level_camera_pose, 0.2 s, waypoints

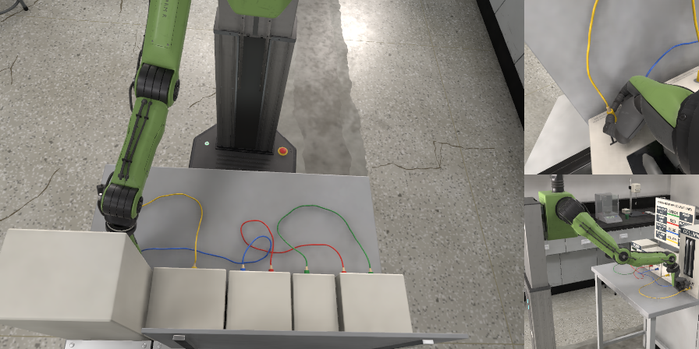R -302 964 233, -63 50 -59, 58 81 6, 2, tips 19 34 107, 18 56 108, 6 45 63, -10 43 55. Base. Camera 1008, 8 88 46, 100 -9 0
R424741308437550441558581506002t500500500i500500500m500500500r500500500 B500500500

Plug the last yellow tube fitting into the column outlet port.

R425740305437550441558581506000t502527480i506475480m500500499
